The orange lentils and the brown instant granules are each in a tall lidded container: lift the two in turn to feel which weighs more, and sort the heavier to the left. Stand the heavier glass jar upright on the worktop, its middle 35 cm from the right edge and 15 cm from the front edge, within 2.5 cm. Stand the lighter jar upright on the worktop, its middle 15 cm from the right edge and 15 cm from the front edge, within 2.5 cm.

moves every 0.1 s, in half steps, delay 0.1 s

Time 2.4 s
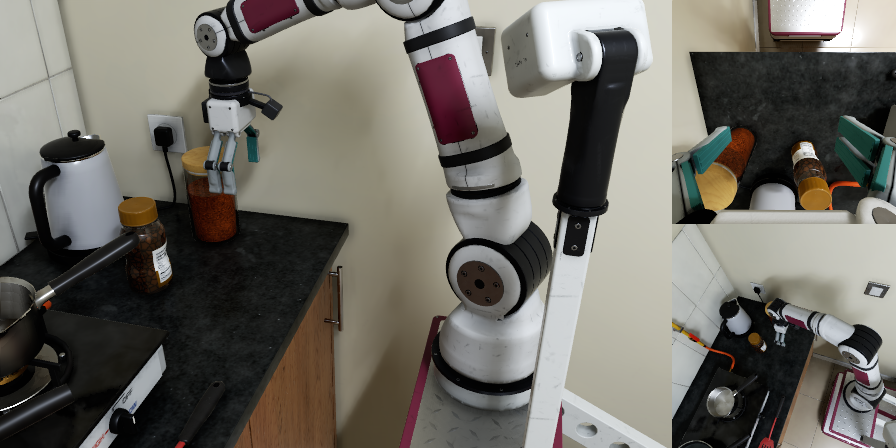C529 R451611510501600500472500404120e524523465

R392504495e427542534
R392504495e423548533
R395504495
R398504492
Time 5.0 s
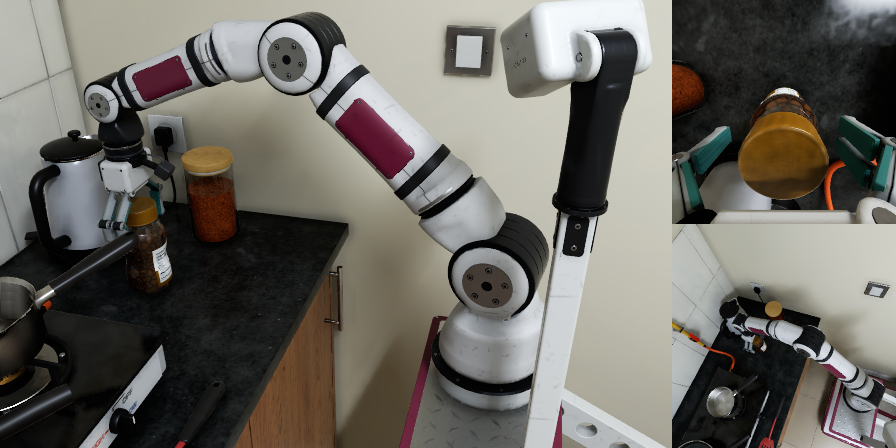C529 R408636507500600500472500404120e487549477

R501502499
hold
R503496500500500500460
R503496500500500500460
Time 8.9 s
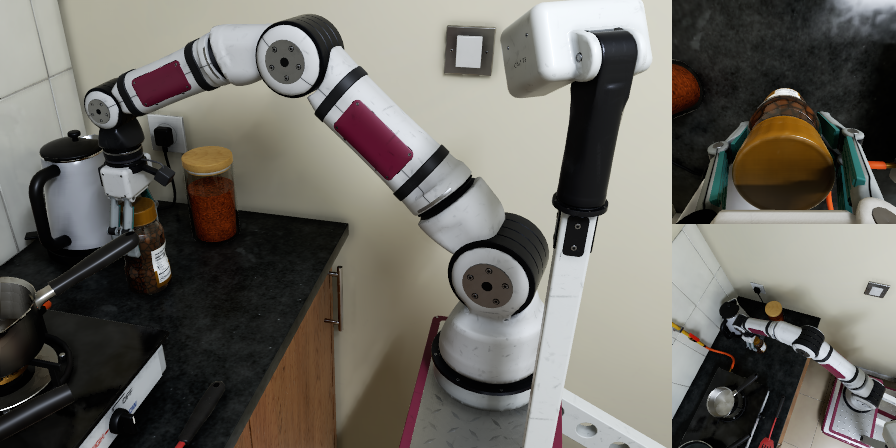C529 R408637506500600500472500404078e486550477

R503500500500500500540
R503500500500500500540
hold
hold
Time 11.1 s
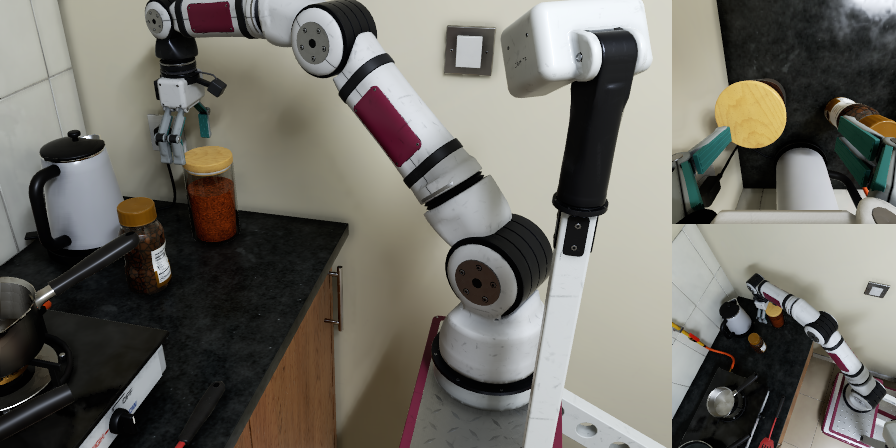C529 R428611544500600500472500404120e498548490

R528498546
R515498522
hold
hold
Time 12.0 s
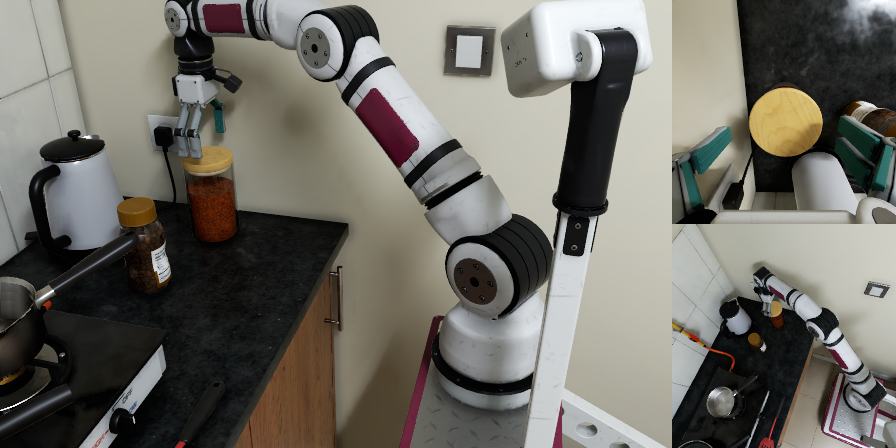C529 R432614553500600500472500404120e499551496

R496556499
R501548499
R504538498
R501526499
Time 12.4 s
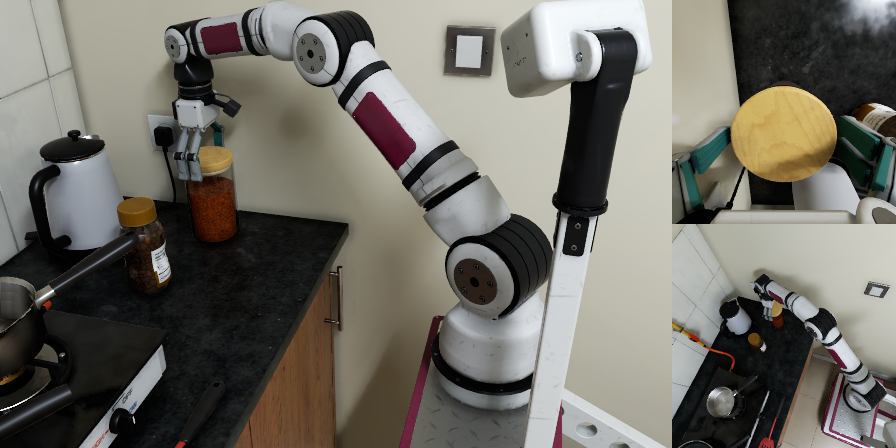C529 R431626553500600500472500404120e497553497

R501510499
R501502499
hold
R501496499500500500461
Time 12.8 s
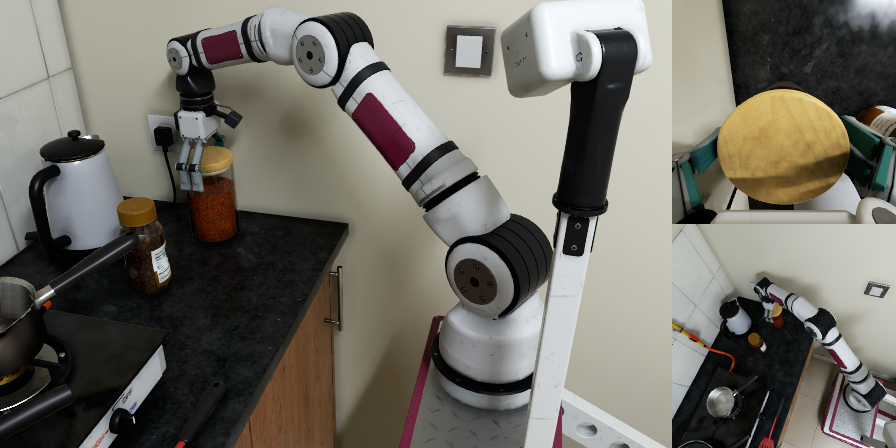C529 R431630553500600500472500404120e497554497

hold
hold
hold
hold
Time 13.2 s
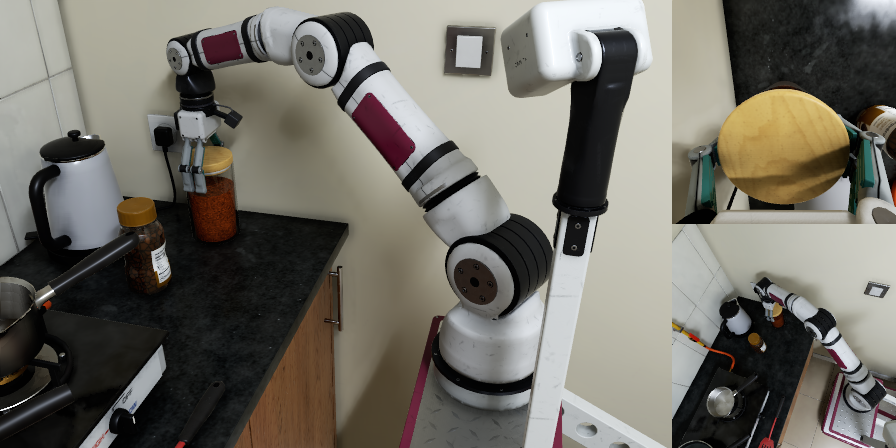C529 R431630553500600500472500404099e497554497

hold
R501480499
R501464499
R501442499
R501426499
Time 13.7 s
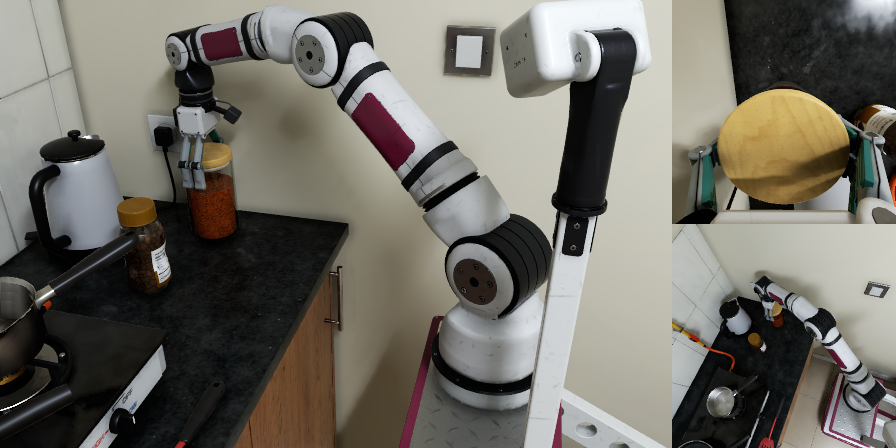C529 R431626553500600500472500404099e497553497

R501432499
R501452499
R501472499
hold
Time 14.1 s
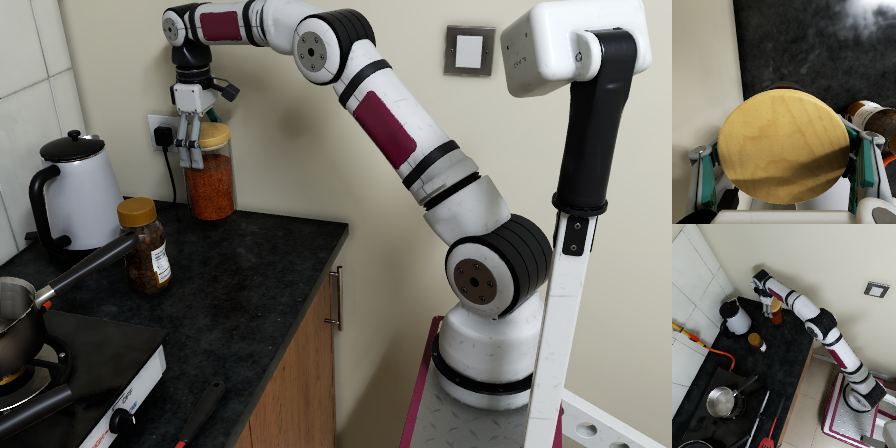C529 R431616553500600500472500404099e498552496

hold
hold
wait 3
R506490478
R510492455
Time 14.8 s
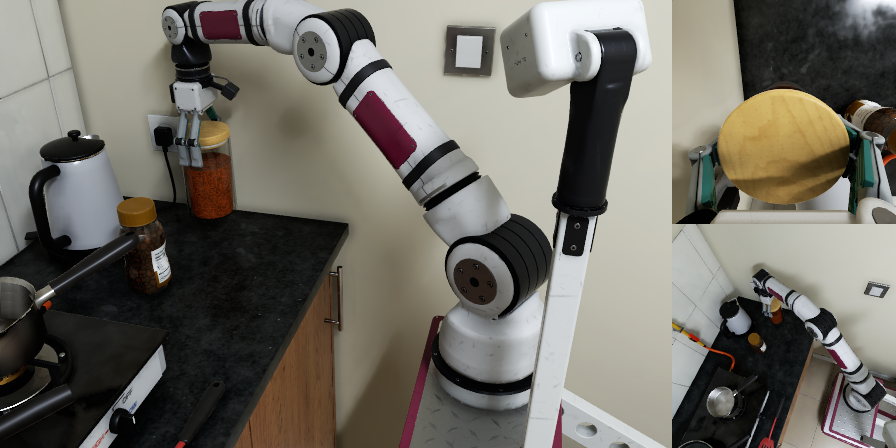C529 R431616553500600500472500404099e498552496

R514494427
R517496408e534444453
R519496394e535444448
R519494394
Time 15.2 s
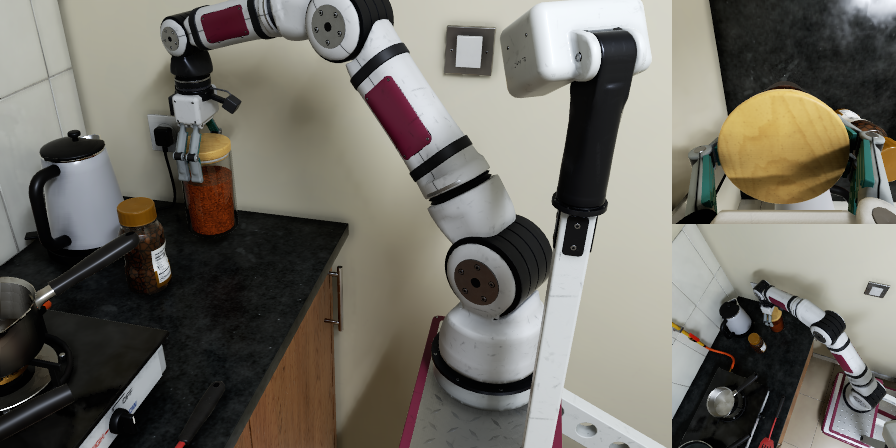C529 R434618536500600501472501404099e503542487

R519496391
R520496393
R521496395
R518496398
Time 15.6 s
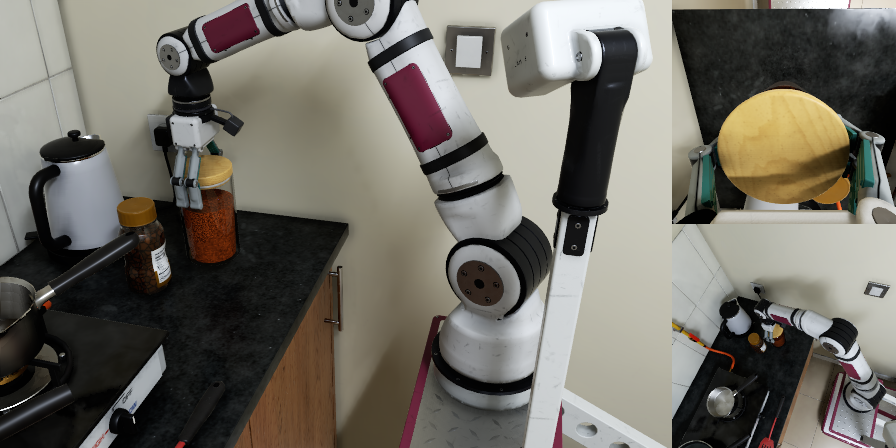C529 R438619513500600501472501404099e511531474

R517496405
R515496417
R514504433
R510514453
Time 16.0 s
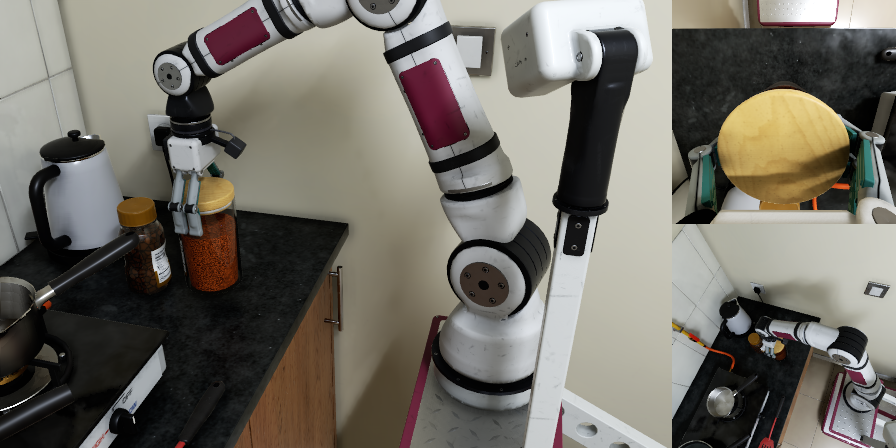C529 R441621493500600501472501404099e516526465

R507524474
R503528487
R503522497
R503512500
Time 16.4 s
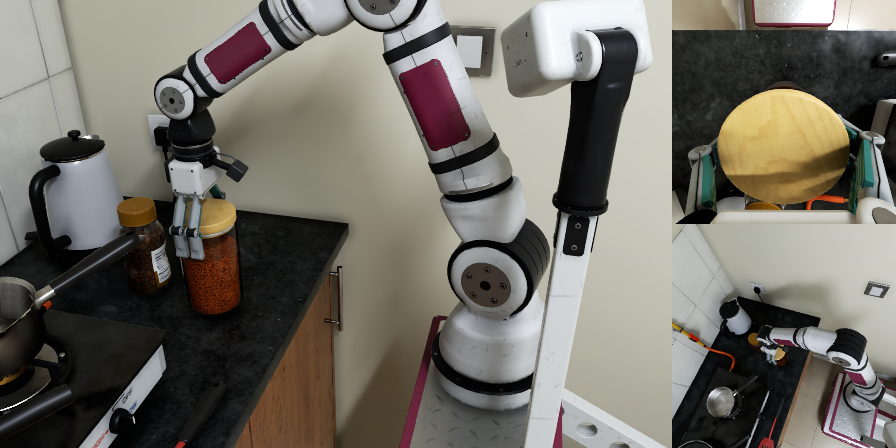C529 R442628488500600500472500404099e516526463

R503502500
R503502500500500500521
hold
hold
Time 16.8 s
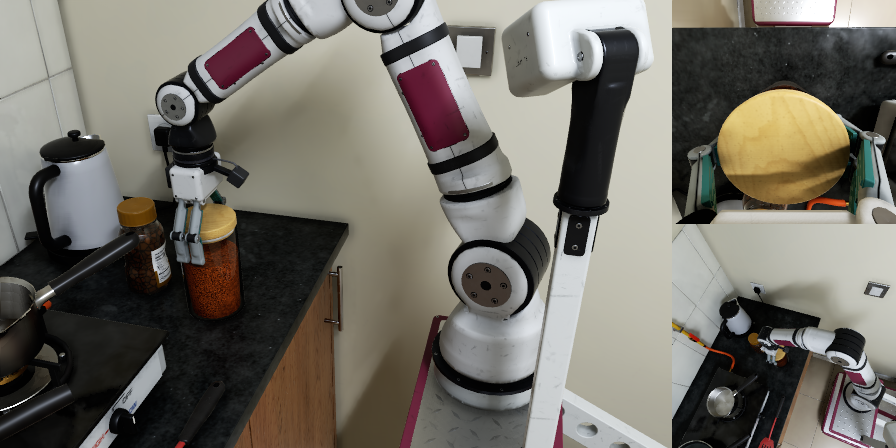C529 R442630488500600501472501404105e515526464

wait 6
R503496500
hold
hold
R503478500
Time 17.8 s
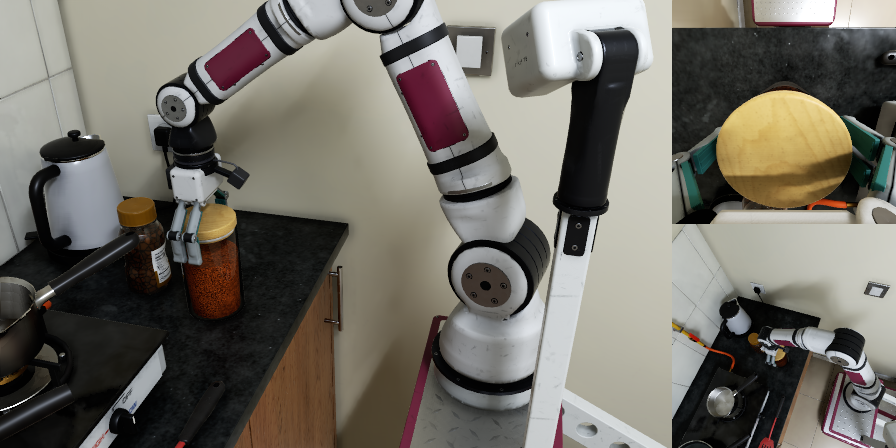C529 R442630488500600500472500404120e514526464

R503456500
R501432501
R499420501
R492428503
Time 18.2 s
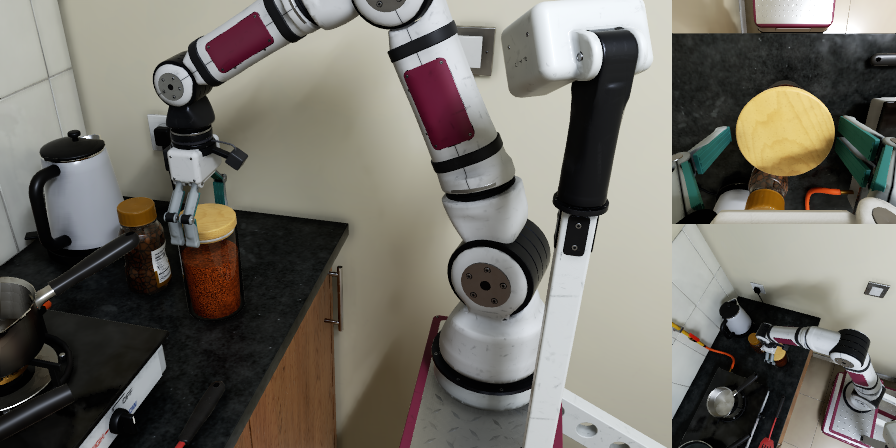C529 R442620489500600501472501404120e517525462

R479446511
R456470525
R434488538
R421500544
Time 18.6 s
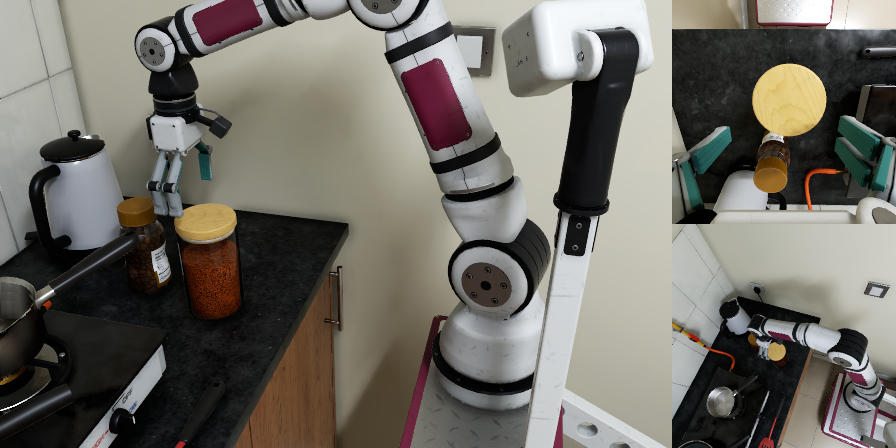C529 R435611492500600500472500404120e516525463

R415504548
R415508548
R422512543
R438512533
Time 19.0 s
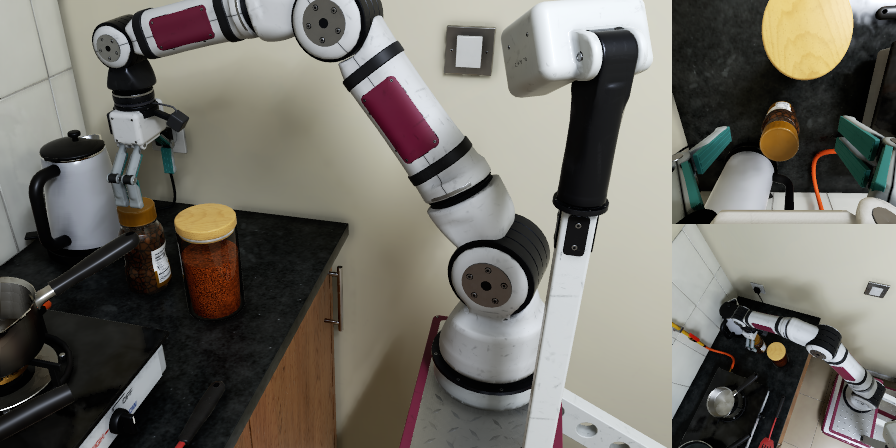C529 R416612502501600500472500404120e499537471

R459508522
R479502511
hold
hold
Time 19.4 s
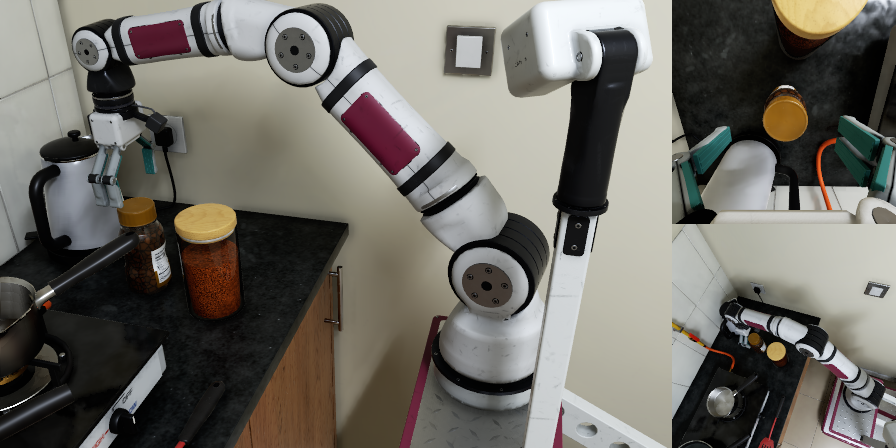C529 R408614507500600500472500404120e490546476

hold
R501512499
R500530497
R500552497
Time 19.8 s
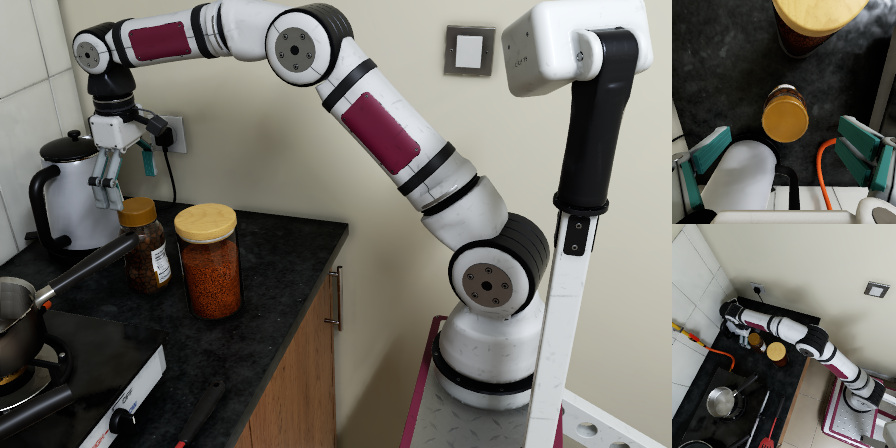C529 R408616507500600500472500404120e490546476

R501566499
R503568500
R503558500
R504546498
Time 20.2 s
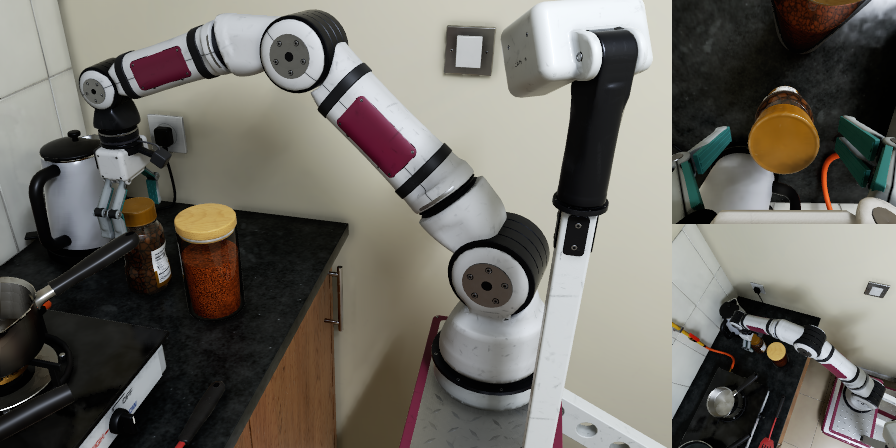C529 R408631506500600500472500404120e488549477

R501532499
R501512499
hold
R503496500
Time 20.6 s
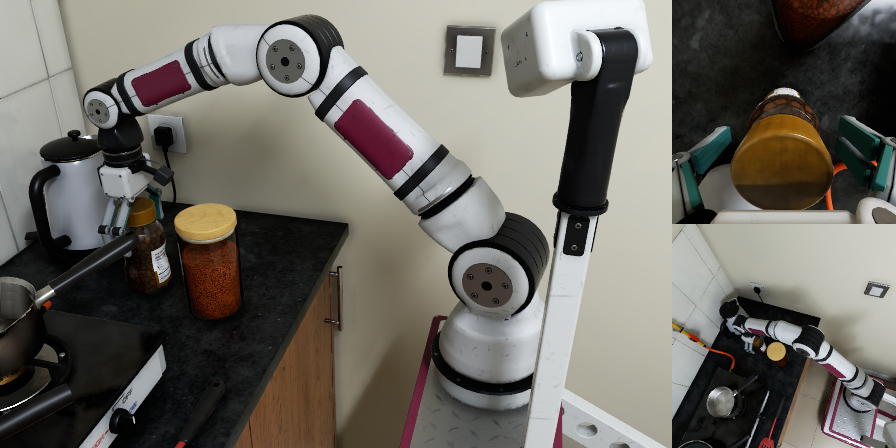C529 R408637506500600500472500404120e487550477

R503496500500500500460
R503496500500500500460
R503496500500500500460
R501496499500500500463
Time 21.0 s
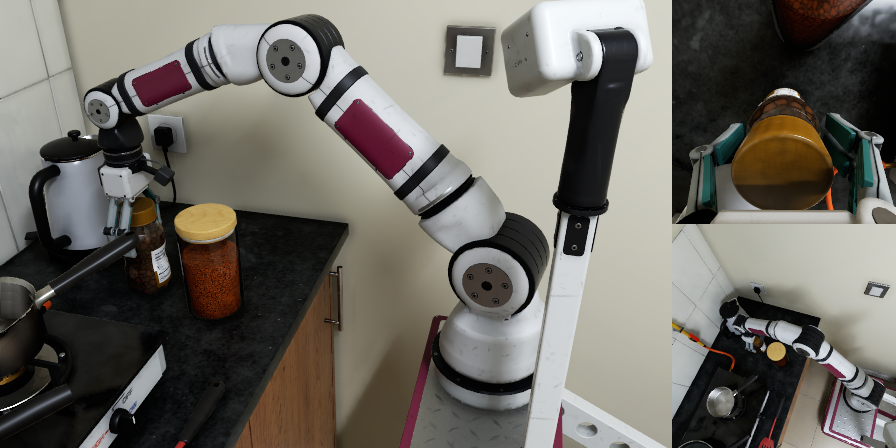C529 R408637506500600500472500404085e487550477

hold
hold
hold
hold
R500478500
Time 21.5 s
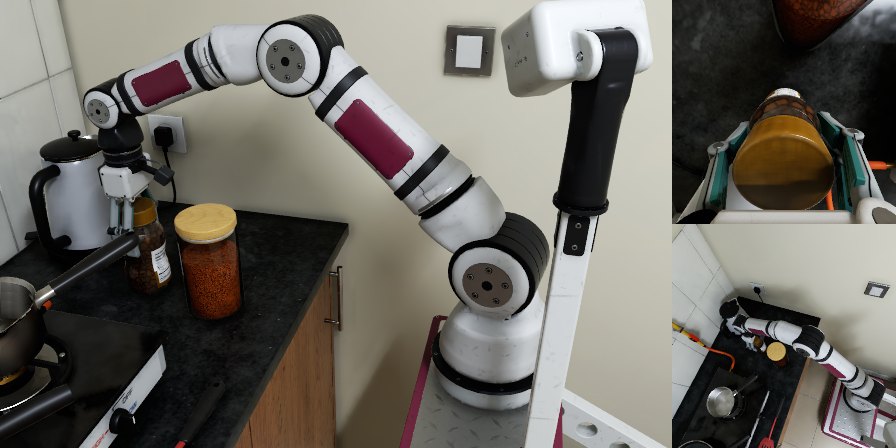C529 R408637506500600500472501404078e487550477

R503460500
R510446506
R519448512
R543464524
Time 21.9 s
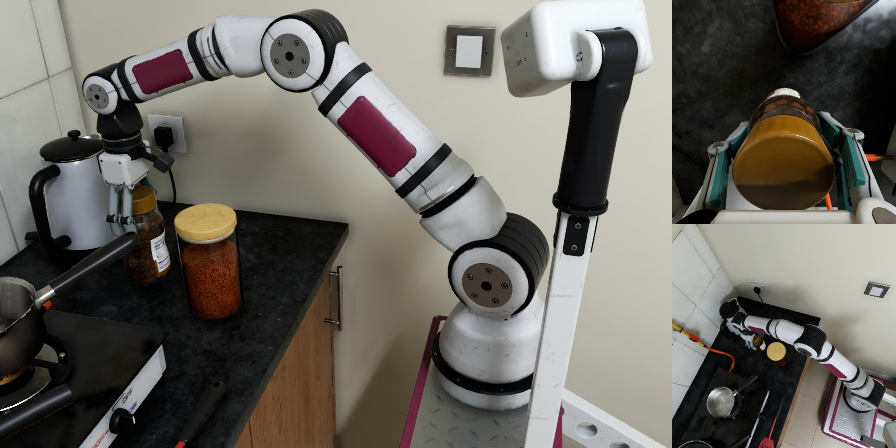C529 R409630507500600500472500404078e488548477

R564480536
R581490548
R585494552
R593496555
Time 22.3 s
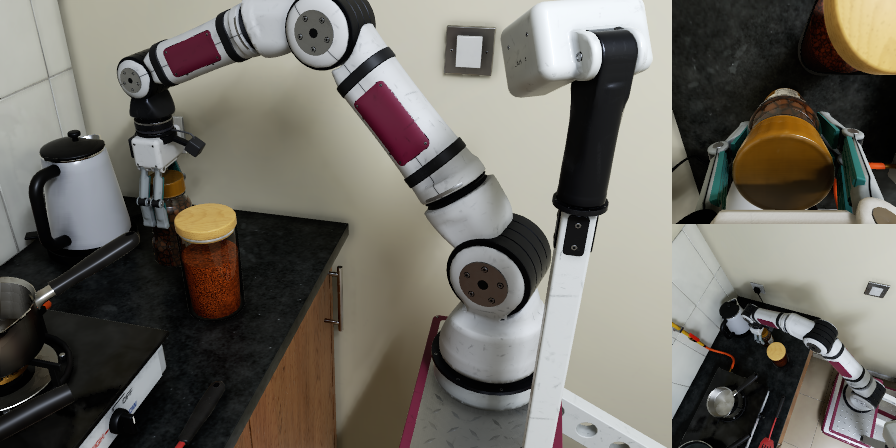C529 R423628516500600500472500404078e497541478

R590494553
R588494551
R582494546
R575494542
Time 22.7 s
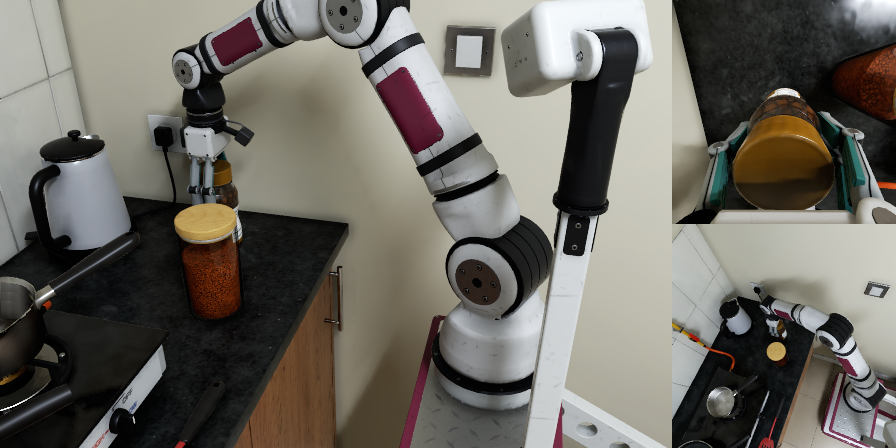C529 R442628527500600500472500404078e508535481

R566496537
R554506529
R540516522
R523526513
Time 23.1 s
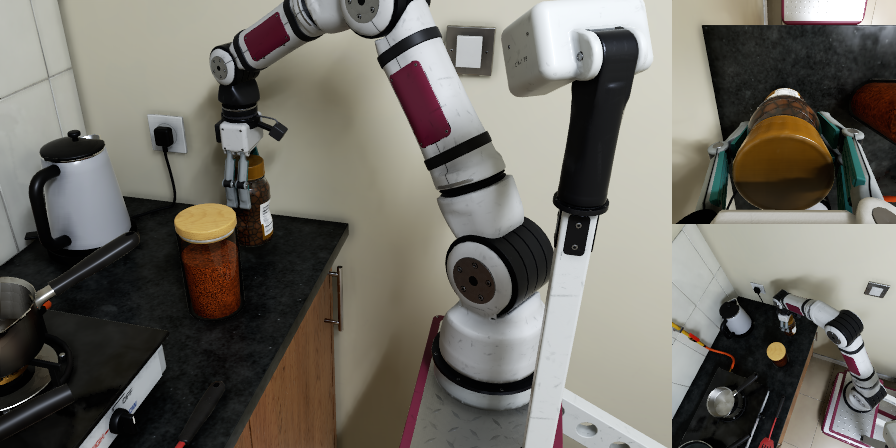C529 R454630535500600500472500404078e515532482

R510528504
R504524498
R501514499
R501504499
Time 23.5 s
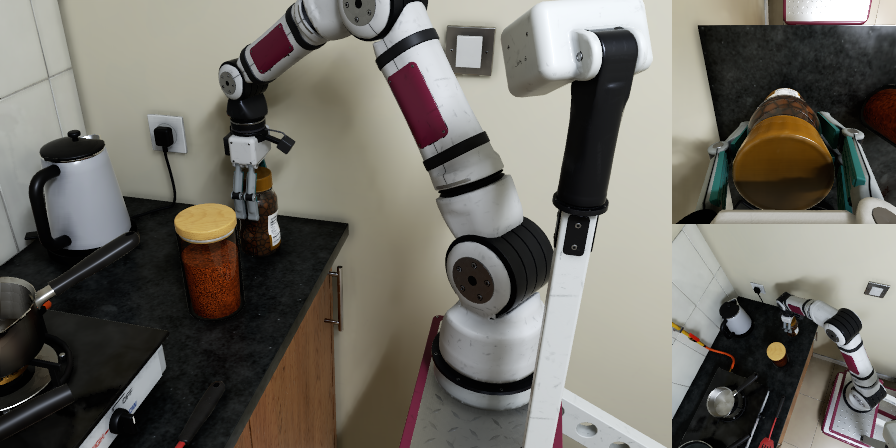C529 R456637536500600501472501404078e515534485

R501500499499500501540
R501500499499500501540
R501500499500500500540
R501498499500500500527
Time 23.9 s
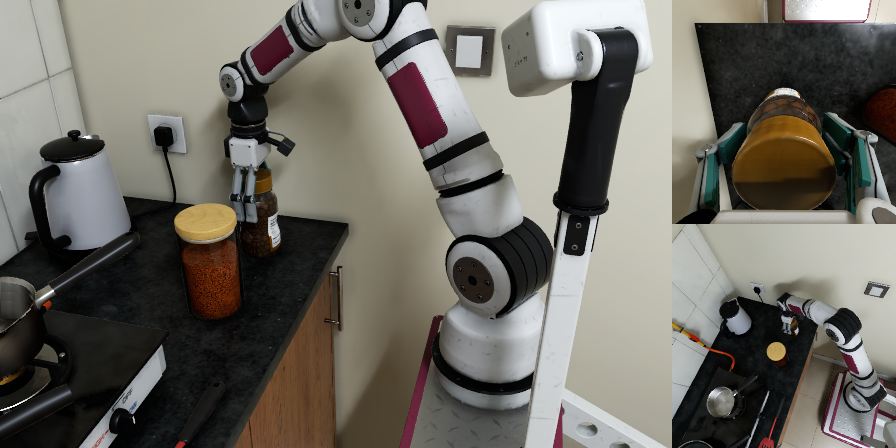C529 R456638536500600500472500404104e514534485

hold
hold
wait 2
R501478499
R501456499
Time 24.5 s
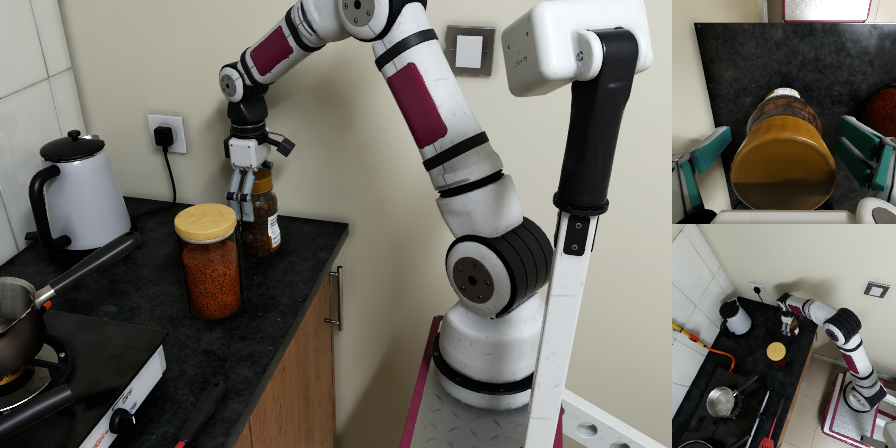C529 R456638536500600500472500404120e514534485

R503432500
R503414500
R501404499
R501400499
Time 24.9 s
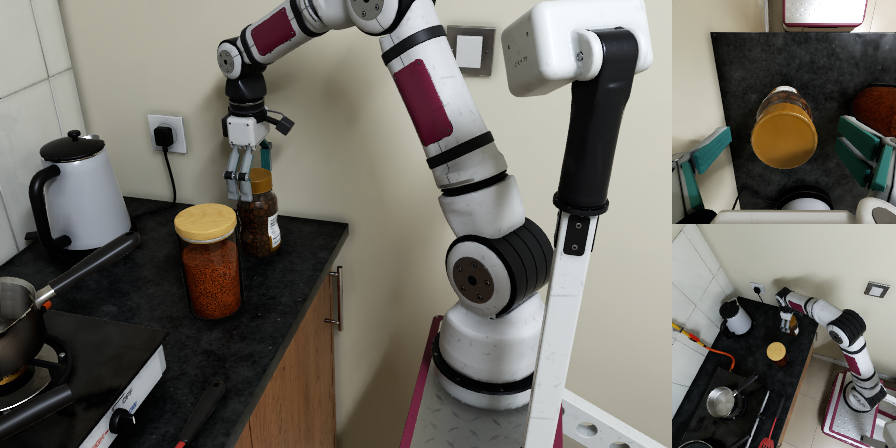C529 R456625536499600500472500404120e518531482

R501404499
R503412500
R501430499
R500450500
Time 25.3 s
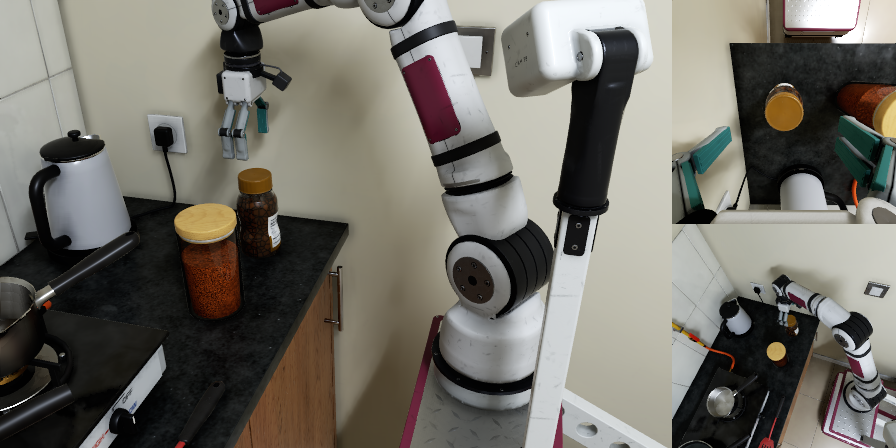C529 R456605536499600500472500404120e521528478

R500474500
R503490500
hold
hold
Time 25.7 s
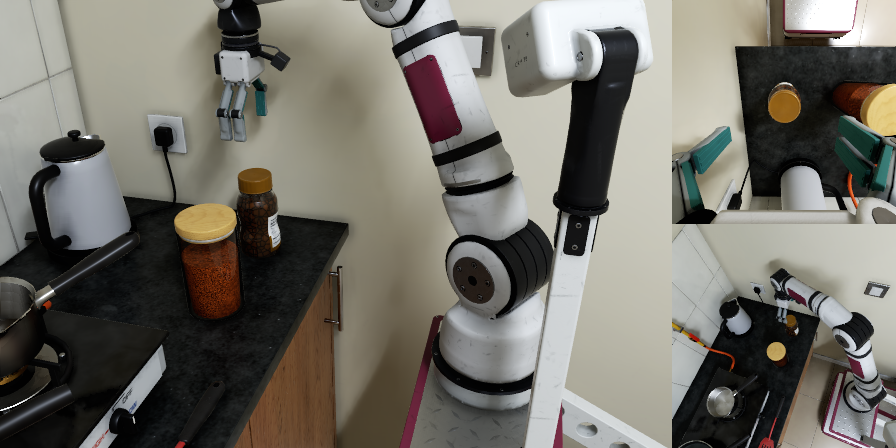C529 R456598536499600500472500404120e521528478

hold
hold
R501496499
hold
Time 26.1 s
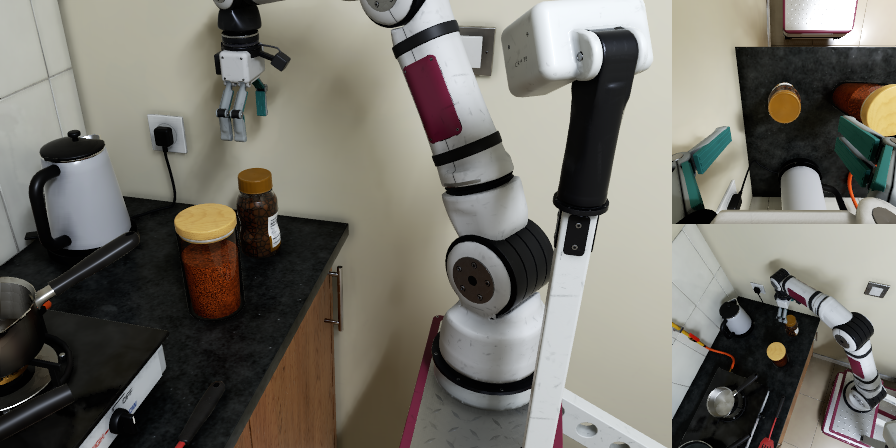C529 R456598536500600500472500404120e521528478

hold
hold
hold
hold
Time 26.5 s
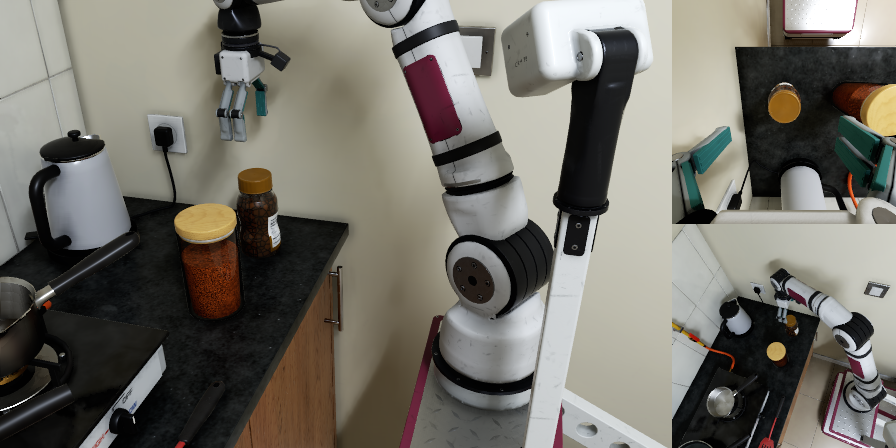C529 R456598536500600500472500404120e521528478

done
